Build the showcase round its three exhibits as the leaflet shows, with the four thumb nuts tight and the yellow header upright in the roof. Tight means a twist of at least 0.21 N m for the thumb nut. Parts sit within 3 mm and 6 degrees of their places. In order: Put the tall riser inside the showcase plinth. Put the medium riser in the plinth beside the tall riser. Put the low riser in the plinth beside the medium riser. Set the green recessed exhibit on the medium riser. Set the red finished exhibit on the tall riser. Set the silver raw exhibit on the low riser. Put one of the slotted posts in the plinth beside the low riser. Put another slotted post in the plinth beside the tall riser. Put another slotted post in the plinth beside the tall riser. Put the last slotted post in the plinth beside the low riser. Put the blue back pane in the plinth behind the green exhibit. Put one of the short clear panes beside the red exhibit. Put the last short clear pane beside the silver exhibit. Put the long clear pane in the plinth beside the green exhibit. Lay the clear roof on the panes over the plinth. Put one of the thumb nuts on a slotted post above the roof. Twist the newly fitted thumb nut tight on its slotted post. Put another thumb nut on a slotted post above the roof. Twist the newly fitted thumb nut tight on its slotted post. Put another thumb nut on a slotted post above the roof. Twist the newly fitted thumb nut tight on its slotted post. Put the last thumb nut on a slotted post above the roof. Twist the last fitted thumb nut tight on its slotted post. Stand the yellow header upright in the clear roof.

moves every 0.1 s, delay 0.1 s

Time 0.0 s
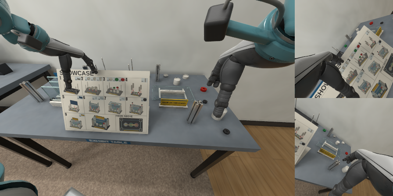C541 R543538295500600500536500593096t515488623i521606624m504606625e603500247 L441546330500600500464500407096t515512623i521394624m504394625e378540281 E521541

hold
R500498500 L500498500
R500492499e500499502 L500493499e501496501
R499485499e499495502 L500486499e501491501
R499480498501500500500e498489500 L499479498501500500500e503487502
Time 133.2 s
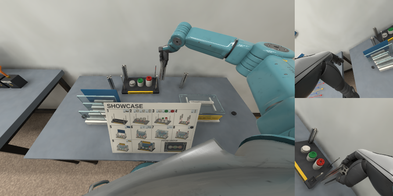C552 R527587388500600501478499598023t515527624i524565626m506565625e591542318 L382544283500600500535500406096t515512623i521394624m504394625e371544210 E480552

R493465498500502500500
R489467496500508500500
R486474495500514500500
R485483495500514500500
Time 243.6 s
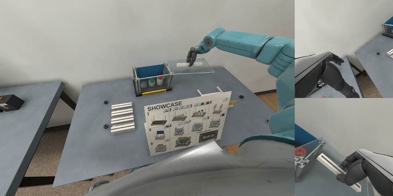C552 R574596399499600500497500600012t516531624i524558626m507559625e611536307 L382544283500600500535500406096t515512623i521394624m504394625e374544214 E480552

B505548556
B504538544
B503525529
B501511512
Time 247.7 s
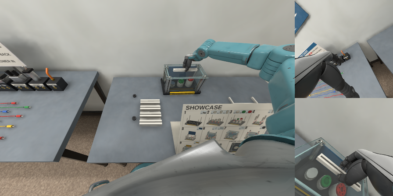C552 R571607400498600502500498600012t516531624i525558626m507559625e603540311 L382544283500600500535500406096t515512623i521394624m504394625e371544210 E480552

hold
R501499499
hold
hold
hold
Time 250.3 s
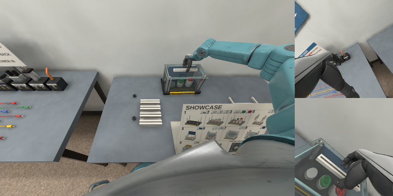C552 R571605400498600502500498600044t515517624i524576625m506576626e603540311 L382544283500600500535500406096t515512623i521394624m504394625e371544210 E480552

R487467488
R477475480500501500500e506487496
R467491472499504500500
R461505467499506500500
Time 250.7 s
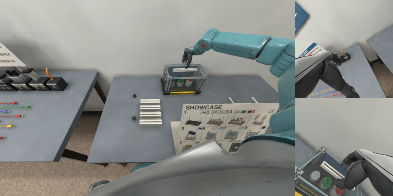C552 R564594394498600502501498600044t515517624i524576625m506576626e606535309 L382544283500600500535500406096t515512623i521394624m504394625e371544210 E480552

R459511466499505499500
R459514466499504499500
R460514466499504500500
R459514465500504500500e483502512
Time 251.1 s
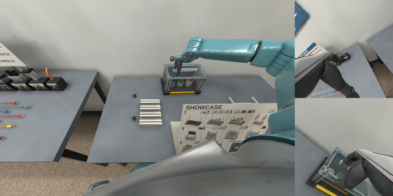C552 R547598379499600501509499600044t515517624i524576625m506576626e604535311 L382544283500600500535500406096t515512623i521394624m504394625e371544210 E480552

R459513465500504500500
R460513465499505500500
R460514466499505500500
R459514466499504500500e467507516
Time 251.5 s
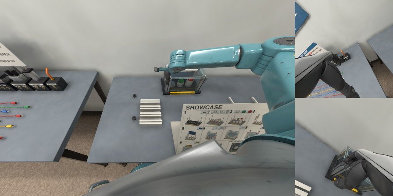C552 R530604364499600501516499599044t515517624i524576625m506576626e596537316 L382544283500600500535500406096t515512623i521394624m504394625e371544210 E480552

R459514466499504500500e462506516
R460514465499504500500
R460514465499504500500
R459513466500504499500
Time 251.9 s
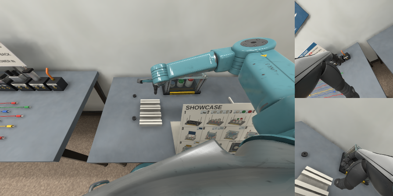C552 R513610350499600501521500598044t515517624i524576625m506576626e581541322 L382544283500600500535500406096t515512623i521394624m504394625e371544210 E480552

R459513466500504499500e451514507
R459514466499505500500e449515503
R460515466499507500500e448517498
R462518467500507500500e450520494
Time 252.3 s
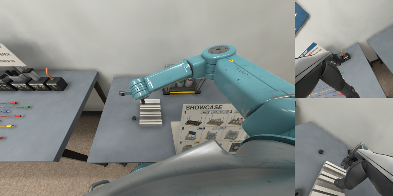C552 R496616336500600500528500596044t515517624i524576625m506576626e561547325 L382544283500600500535500406096t515512623i521394624m504394625e371544210 E480552

R465525469500504500500e454523490
R471533475e464525488
R479538483e474525487
R488537489e484522488
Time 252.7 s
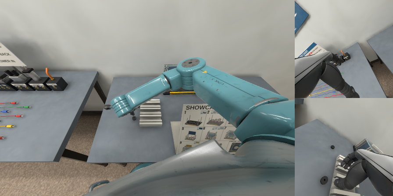C552 R483627324500600500533500594044t515517624i524576625m506576626e542557321 L382544283500600500535500406096t515512623i521394624m504394625e371544210 E480552

R495531494
R498520498
R500509500
hold
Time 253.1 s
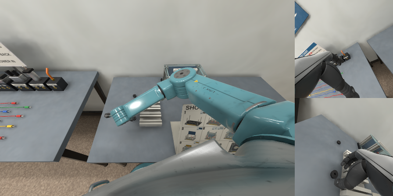C552 R481639322500600500533500594044t515517624i524576625m506576626e537564317 L382544283500600500535500406096t515512623i521394624m504394625e371544210 E480552

hold
hold
hold
R498510501
R497520501
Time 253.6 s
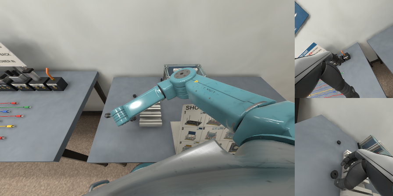C552 R481639322500600500533500594044t515517624i524576625m506576626e537565317 L382544283500600500535500406096t515512623i521394624m504394625e371544210 E480552

R498523500
R499519501
R500511500
R500504500
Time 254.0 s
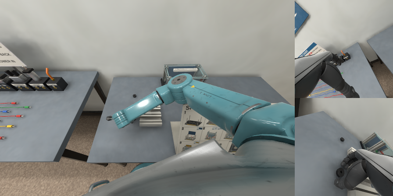C552 R480648322500600500533500594044t515517624i524576625m506576626e536570314 L382544283500600500535500406096t515512623i521394624m504394625e371544210 E480552

hold
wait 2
Rt500506500i500496500m501494499
hold
Ri500496500m500495500
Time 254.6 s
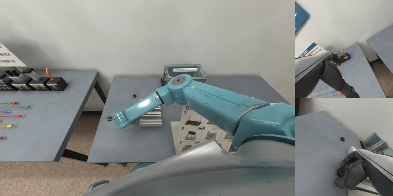C552 R480648322500600500533500594039t515520624i523574625m506573625e536570314 L382544283500600500535500406096t515512623i521394624m504394625e371544210 E480552

Rt500504500i500496500m500496500
Rt500504500i500496500m500496500
Ri500496500m500495500
Rt500504500i500496500m500496500
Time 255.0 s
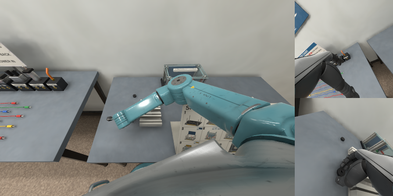C552 R480648322500600500533500594028t515525624i523569625m507567625e536570314 L382544283500600500535500406096t515512623i521394624m504394625e371544210 E480552

Rt500504500i500496500m500495500
Rt500504500i500496500m500495500
Rt500499500i500496500m500501500
Rt500501499i500501500m500499499
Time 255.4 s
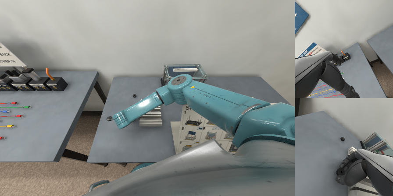C552 R480648322500600500533500594022t516527625i524565625m507564626e536570314 L382544283500600500535500406096t515512623i521394624m504394625e371544210 E480552

Rt500511497i500497499m500495498
Rt501520495i499494498m499491497
Rt501519495i499492498m499491497
Rm499490496
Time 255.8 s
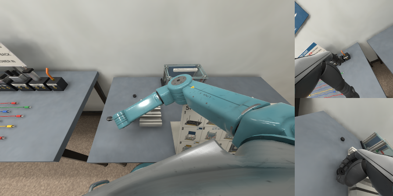C552 R480648322500600500533500594020t516529624i524565625m506564625e536570314 L382544283500600500535500406096t515512623i521394624m504394625e371544210 E480552

Ri499491498
hold
hold
R500488501e500491505
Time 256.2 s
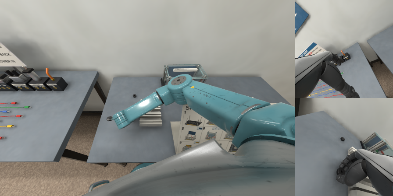C552 R480648322500600500533500594019t516529624i524564625m506563625e536570314 L382544283500600500535500406096t515512623i521394624m504394625e371544210 E480552

R500476504e502484509
R499472514500497500500
R498475523500493499500
R498481529500487499500
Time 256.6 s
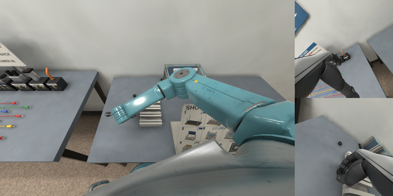C552 R480639326500600500530500595019t516529624i524564625m506563625e537564317 L382544283500600500534500406096t515512623i521394624m504394625e371544210 E480552

R498486534500483500500
R498488540500481500500e518480510
R497487545500480500500t501518494i498491497m500490496e517479509
R497486547500480500500e516481507
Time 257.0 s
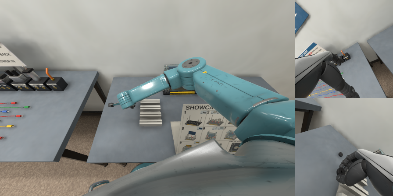C552 R478633341501600500506500600019t516529624i524564625m506563625e543557321 L382544283500600500534500406096t515512623i521394624m504394625e371544210 E480552

R497486547500480501500t502521493i498490496m500489495e515484506
R498485546500480501500t502523492i498489496m500488495
R501485544500480501500t502524491i498488496
R505485540500480500500m499487495
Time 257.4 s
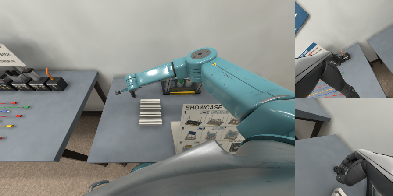C552 R477627360500600500477500597019t516529624i523564625m507563625e549550324 L382544283500600500535500406096t515512623i521394624m504394625e371544210 E480552

R508487536500480500500
R512486532500480501500
R515486528500480501500
R520486524500480500500
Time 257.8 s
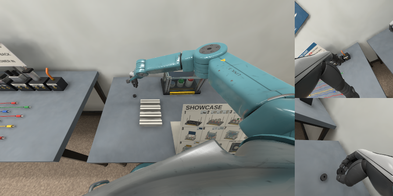C552 R481621375500600499450501587019t516530624i523564625m506563625e554546325 L382544283500600500535500406096t515512623i521394624m504394625e371544210 E480552

R524486521501480500500
R527485517501480500500
R531486513500479500500
R535486508500479500500e527501497
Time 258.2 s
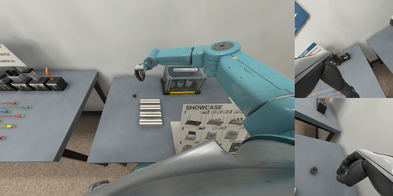C552 R491615383500600500428500569019t516530624i523564625m506563625e563544325 L382544283500600500534500406096t515512623i521394624m504394625e371544210 E480552

R539487504500479500500e528501496
R543487500500480500500
R545487498500480500500
R546486496500479500500
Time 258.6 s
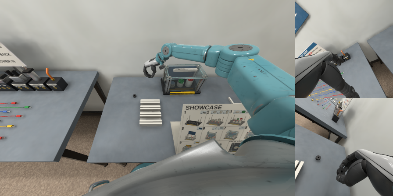C552 R508609385500600500411500545019t516530624i523564625m506563625e575545324 L382544283500600500534500406096t515512623i521394624m504394625e371544210 E480552

R547486496500479499500
R547486495500479499500
R546487495499480499500
R537490496499482500500
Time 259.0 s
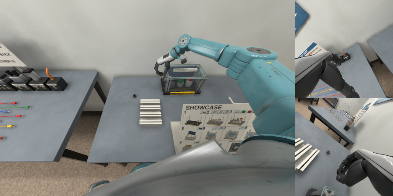C552 R527603383500600501402499517019t516530624i523564625m506563625e585546320 L382544283500600500535500406096t515512623i521394624m504394625e371544210 E480552

R527494498499484500500
R519502498499490499500
R515508498
R509508499t500517495i499491498m500490496
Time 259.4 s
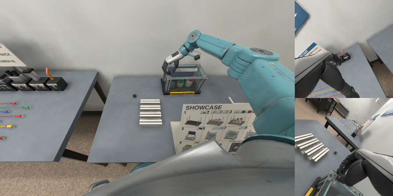C552 R538602382499600500400499499019t516530624i523564625m506563625e586546320 L382544283500600500535500406096t515512623i521394624m504394625e371544210 E480552

R504504500t500516496i499492498m500491496
Rt500516495
hold
hold
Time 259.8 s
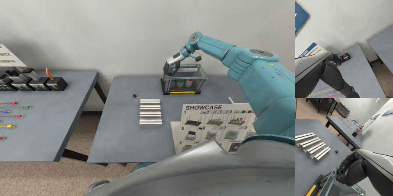C552 R540603382500600500400500499019t515529624i523564625m506563625e587547320 L382544283500600500535500406096t515512623i521394624m504394625e371544210 E480552

hold
R499502500
R498504500
R498505500
R499505500e500498500
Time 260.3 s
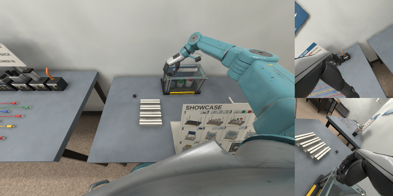C552 R540604382500600500400500499019t515529624i523564625m506563625e586548320 L382544283500600500535500406096t515512623i521394624m504394625e371544210 E480552

R500504500
R500503500
hold
R500502500t501519494i499492497
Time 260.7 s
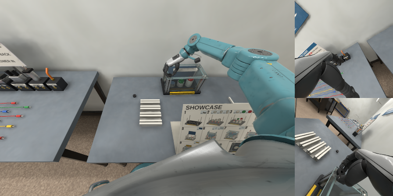C552 R540605382500600500400500499019t515528624i523564625m506562625e586547320 L382544283500600500534500406096t515512623i521394624m504394625e371544210 E480552

Rt501522493i499491497m500490496
Rt501524492i499490497m500489496
Rt501525491i498489496m500489495
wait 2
R500502500500520499500
R500502501500540499500e539490482
R501502500501545500500
R501502500501541501500
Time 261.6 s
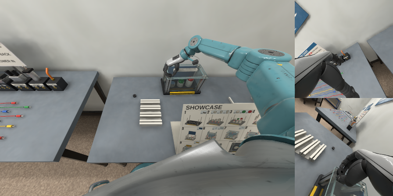C552 R540606382501600500403501526019t515529624i523563624m506562624e594545317 L382544283500600500534500406096t515512623i521394624m504394625e371544210 E480552

R500502500500537501500
R500502500500535501500e508486496
R500502500500535500500
R500502500500535500500t504525491e499490501
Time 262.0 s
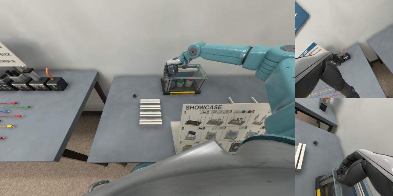C552 R540606382500600500431500573019t514529624i523563624m506562624e602540313 L382544283500600500535500406096t515512623i521394624m504394625e371544210 E480552

R500502500500537500500
R500502500500542500500
R500501500500548500500
R500501500500553500500e470500517
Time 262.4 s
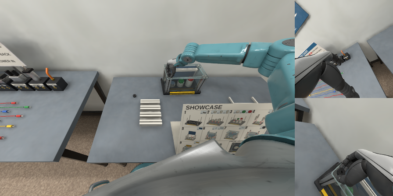C552 R540606382500600499479501598019t514529624i523563624m506562624e600537314 L382544283500600500535500406096t515512623i521394624m504394625e371544210 E480552

R500501501501557500500
R500501501501559499500
R500501501500559499500e449506518
R500501501500558499500
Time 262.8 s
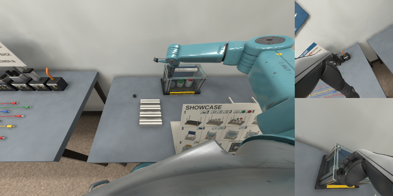C552 R540606382499600500554500584019t514529624i523563624m506562624e585539321 L382544283500600500535500406096t515512623i521394624m504394625e371544210 E480552

R500501500500558499500
R500501500500553500500
R500501500500545500500t505526491
R500501500500539499500
